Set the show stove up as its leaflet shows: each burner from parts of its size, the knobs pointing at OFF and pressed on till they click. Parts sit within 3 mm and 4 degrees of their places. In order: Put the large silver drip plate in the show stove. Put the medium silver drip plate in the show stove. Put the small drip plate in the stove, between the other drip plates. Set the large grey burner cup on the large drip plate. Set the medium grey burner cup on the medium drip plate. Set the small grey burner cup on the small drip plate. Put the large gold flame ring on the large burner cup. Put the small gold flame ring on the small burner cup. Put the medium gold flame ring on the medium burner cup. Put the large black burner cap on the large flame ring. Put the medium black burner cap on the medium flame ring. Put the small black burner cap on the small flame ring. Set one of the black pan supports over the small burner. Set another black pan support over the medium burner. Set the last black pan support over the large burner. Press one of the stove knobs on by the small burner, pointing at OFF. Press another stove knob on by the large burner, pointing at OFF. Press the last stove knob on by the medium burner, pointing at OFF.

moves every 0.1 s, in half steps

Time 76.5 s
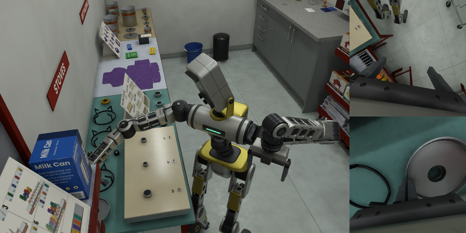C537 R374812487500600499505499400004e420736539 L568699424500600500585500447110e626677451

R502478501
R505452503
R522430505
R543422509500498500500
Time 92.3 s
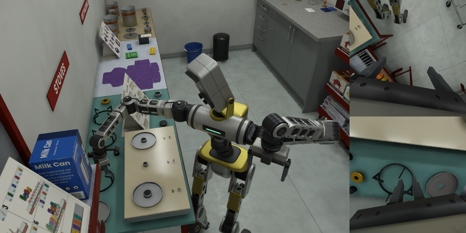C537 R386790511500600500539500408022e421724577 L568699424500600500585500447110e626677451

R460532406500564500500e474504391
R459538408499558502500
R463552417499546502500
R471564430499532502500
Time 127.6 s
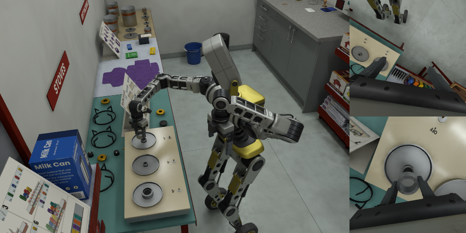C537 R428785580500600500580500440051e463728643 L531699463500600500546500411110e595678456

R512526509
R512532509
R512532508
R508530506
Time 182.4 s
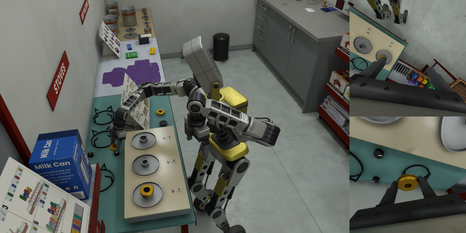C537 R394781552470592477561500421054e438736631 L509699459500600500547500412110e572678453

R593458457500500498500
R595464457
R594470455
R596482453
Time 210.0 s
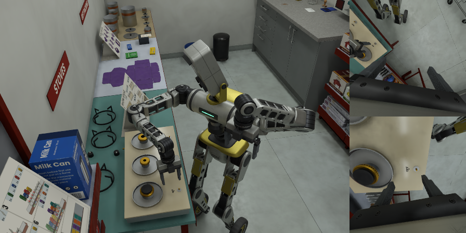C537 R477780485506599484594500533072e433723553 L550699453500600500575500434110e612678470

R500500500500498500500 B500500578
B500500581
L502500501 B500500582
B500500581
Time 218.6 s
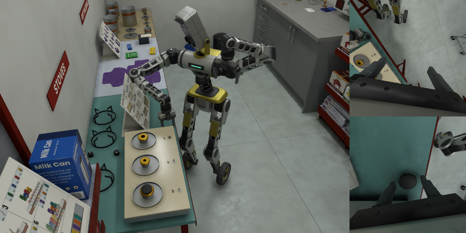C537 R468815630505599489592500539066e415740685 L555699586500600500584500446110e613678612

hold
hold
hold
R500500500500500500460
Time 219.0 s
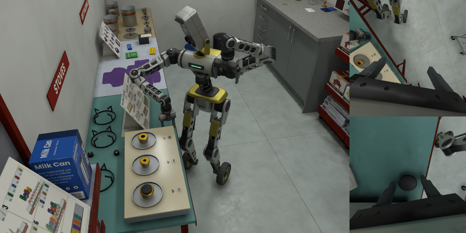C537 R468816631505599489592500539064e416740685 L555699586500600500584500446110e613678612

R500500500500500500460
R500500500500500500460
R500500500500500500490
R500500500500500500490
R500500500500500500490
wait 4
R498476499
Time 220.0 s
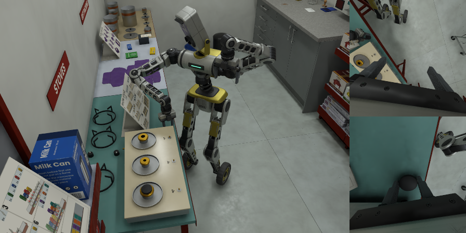C537 R468816631505599489592500539047e416740685 L555699586500600500584500446110e613678612

R496450498
R489424494
R479410489e487448507
R467406476e491446504
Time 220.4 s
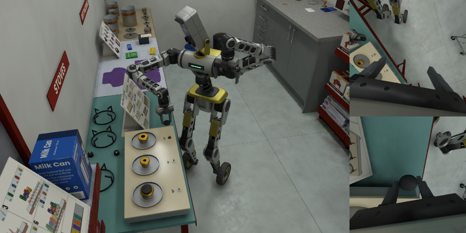C537 R464799629504599488592500539047e413732686 L555699586500600500584500446110e613678612

R459412465e494450503
R453420451
R452428441
R452436432
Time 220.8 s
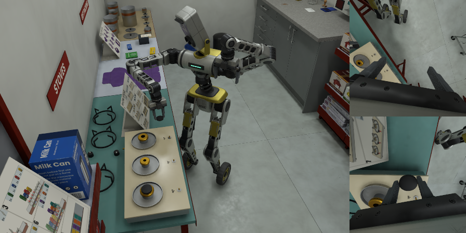C537 R454781618505599489592500539047e413723685 L555699586500600500584500446110e613678612

R451442425
R451450421
R451458416
R449472412
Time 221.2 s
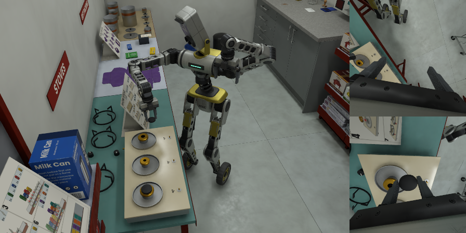C537 R445772602505599489592500539047e418719676 L555699586500600500584500446110e613678612

R447486412e547488439
R451508416
R456528423
R469540448
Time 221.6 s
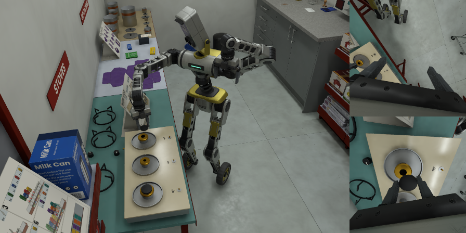C537 R433774583506599489592499539047e430720662 L555699586500600500584500446110e613678612

R483540473
R490530488
R497514494
R499506497
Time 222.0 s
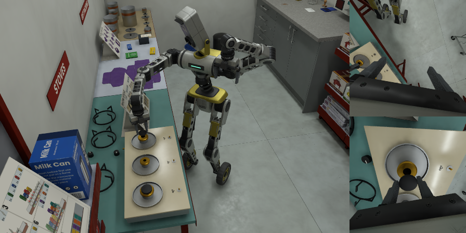C537 R431779580505599488592500539047e434723658 L555699586500600500584500446110e613678612

hold
hold
hold
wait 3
R496510507
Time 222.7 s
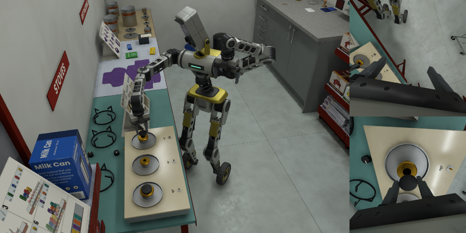C537 R432779580505599488592500539047e434723658 L555699586500600500584500446110e613678612

R495520513
R495524513
R497524510
R496522507
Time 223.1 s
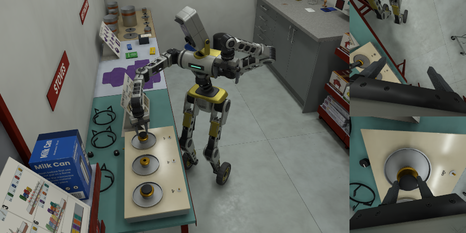C537 R431784583505599488592500539047e431726661 L555699586500600500584500446110e613678612

R497520505
R499516502
R500512500
hold
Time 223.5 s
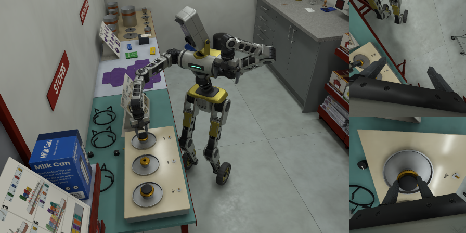C537 R430788583505599489592500539047e431728661 L555699586500600500584500446110e613678612

hold
R500500500500500500517
hold
hold
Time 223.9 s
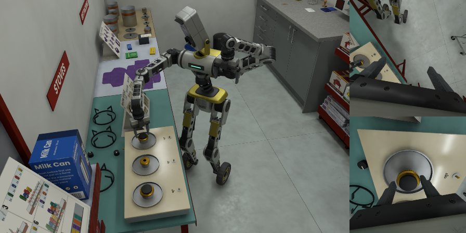C537 R430788583504599488592500539064e431728661 L555699586500600500584500446110e613678612

hold
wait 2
R499478502
R495452504
R477430518e480460517 Le501500498
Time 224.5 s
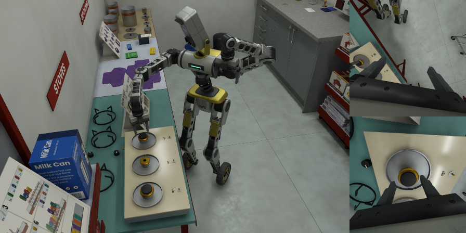C537 R430781584505599488592500539064e430725662 L555699586500600500584500446110e613678612

R458420532e468454531
R447418542
R445422546501502498500
R442428551
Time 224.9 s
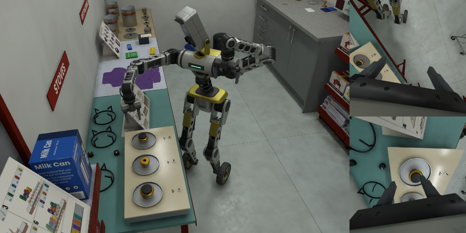C537 R418763593505599488592500538064e423716670 L555699586500600500584500446110e613678612

R440432555
R437436560502502501500
R436442563502504501500e474468550
R434450567
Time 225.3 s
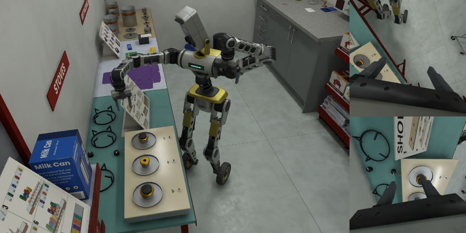C537 R404750607504599489593500537064e416710681 L555699586500600500584500446110e613678612

R434456571500502500500
R434464576500504500500
R434472579500504500500
R439484583500504500500
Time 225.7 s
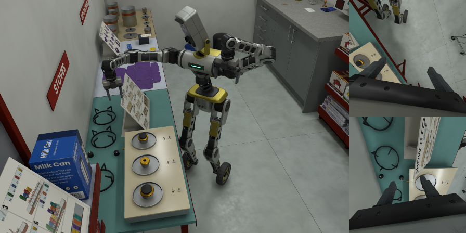C537 R390742624504599488594500535064e411708694 L555699586500600500584500446110e613678612

R441494587500504500500
R444506590502506501500e483508572
R448516592502506501500e486508574
R452526592501504498500e491514574
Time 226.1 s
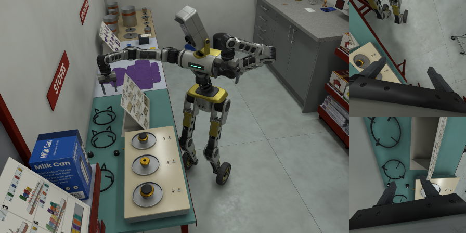C537 R378744644503599488595500531064e407710710 L555699586500600500584500446110e613678612

R457534592501504498500
R459538592500506500500
R463540593500506500500
R465542593500504500500
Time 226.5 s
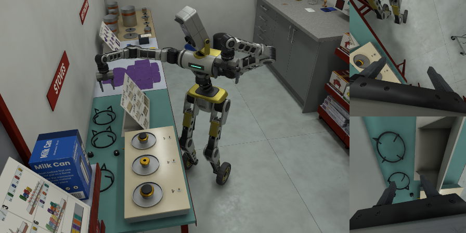C537 R369753664503599488596500527064e407715727 L555699586500600500584500446110e613678612

R468544592500504500500
R468542592502504501500
R470542593502504501500
R472544593500506500500
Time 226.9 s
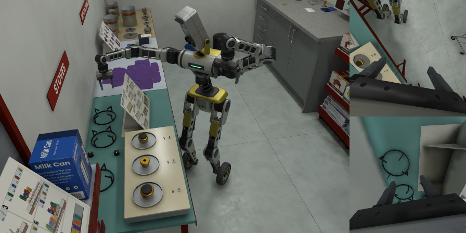C537 R362762685503599488597500524064e410719741 L555699586500600500584500446110e613678612

R475546595
R478546594500504500500
R480544595500504500500
R486544596500504500500
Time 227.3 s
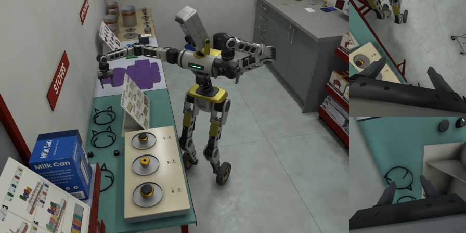C537 R358772706503599488598500521064e415722752 L555699586500600500584500446110e613678612

R493546596500506500500
R500546595502506501500
R509548595502504501500e534508547 Le500500500
R525548590500504500500e540508553
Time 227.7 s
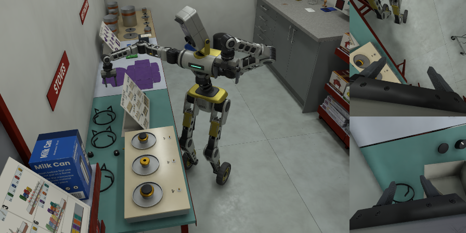C537 R359783727502599488598500517064e421723763 L555699586500600500584500446110e613678612

R541548582500504500500e550508555
R561548570500504500500
R575548550500504500500
R587548532
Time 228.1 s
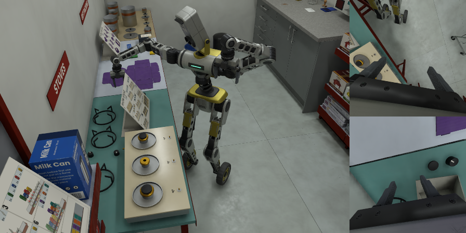C537 R373794740501599488599500515064e434724776 L555699586500600500584500446110e613678612

R592548514500502500500
R591548502e559502535
R586546495e551502529
R565538491e532500517
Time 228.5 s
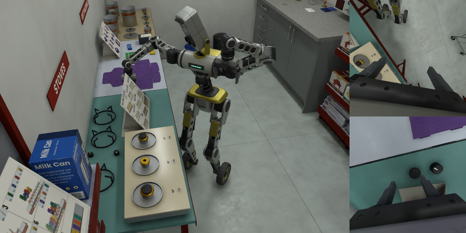C537 R392804740501599488599501514064e447724784 L555699586500600500584500446110e613678612

R544528494e519502507
R522516498
R510508498
hold
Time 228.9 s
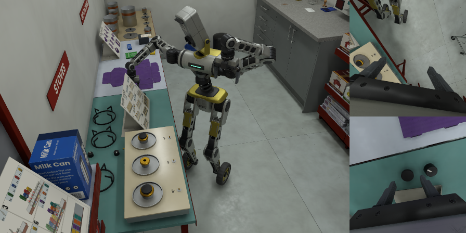C537 R397807740501599488599501514064e449724785 L555699586500600500584500446110e613678612

hold
hold
R502518501501500498494
R502536501
R502542501
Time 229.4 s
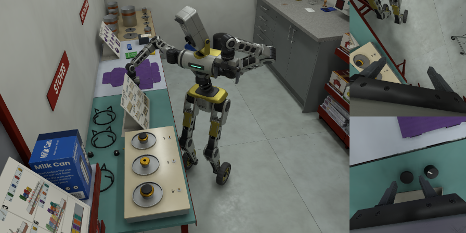C537 R397811740502599488599500514058e448724784 L555699586500600500584500446110e613678612

R502536501
R500520500
hold
hold
hold
